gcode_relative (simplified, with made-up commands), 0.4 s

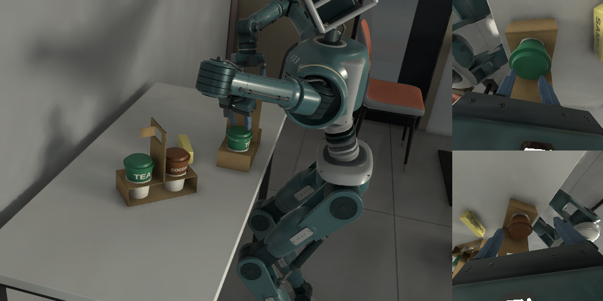R 276 -171 193, -18 26 -95, -83 -55 1, 102. L 264 37 146, -14 -38 -91, 94 -34 -1, 46. Base. Camera 75 1613 900, 13 -87 -48, -98 -19 9

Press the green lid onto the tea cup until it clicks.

T2 G91 G1 X-0.2 Y-0.1 Z-12.7
